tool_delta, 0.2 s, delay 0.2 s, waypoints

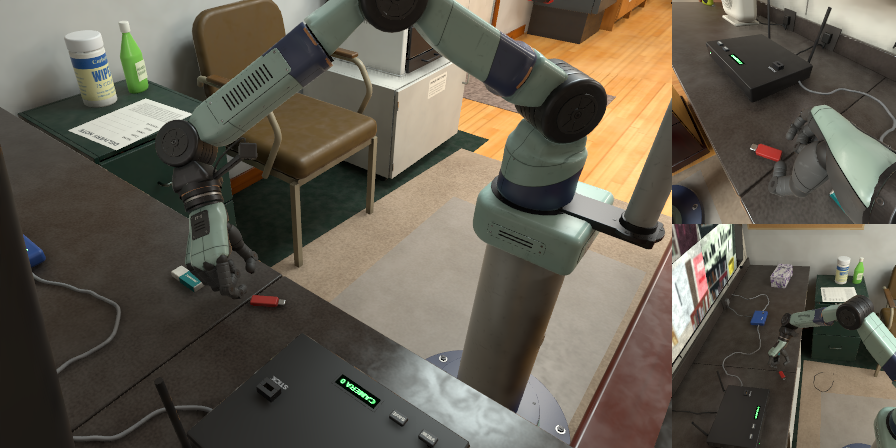R -133 556 597, 48 88 -6, -12 0 -99, 20, tips 16 22 106, 17 70 107, 6 44 74, -10 40 66, -21 39 59. Camera 590, 0 59 81, 100 0 0

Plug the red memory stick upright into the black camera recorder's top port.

R508500516499500502492t501509497i502491497m500500498r500500498l500500498
